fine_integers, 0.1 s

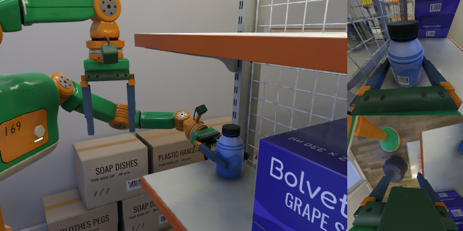R 336 24 198, 0 0 -100, 87 49 0, 70. L 568 261 48, 80 -54 -24, -55 -83 2, 80. Camera 618 -449 385, -29 91 -29, 95 30 0
33600,2411,19774,15871,27102,24,6961,56752,26124,4845,21297,-6271,16537,8000

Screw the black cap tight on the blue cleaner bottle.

33413,2330,19883,15868,27095,49,6961,56077,26356,5054,21287,-6280,16543,8000
